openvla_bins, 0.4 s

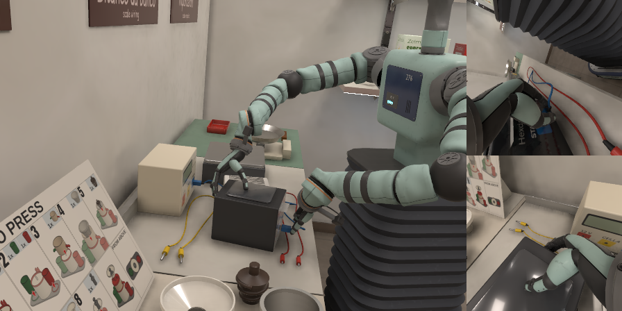R -2 95 1150, 25 90 -35, -93 33 19, 69, tips 13 2 105, 18 83 105, 4 85 105. L 164 195 1139, -44 82 38, -26 29 -92, 8, tips 13 -25 105, 13 -54 105, 6 -37 63. Base. Camera 574, 8 -95 -31

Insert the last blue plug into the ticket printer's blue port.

128 128 128 128 128 128 209 128 125 128 129 129 128 128 129 128 127 128 128 128 128 128 3 128 123 128 128 132 128 128 128 128 128 128 128
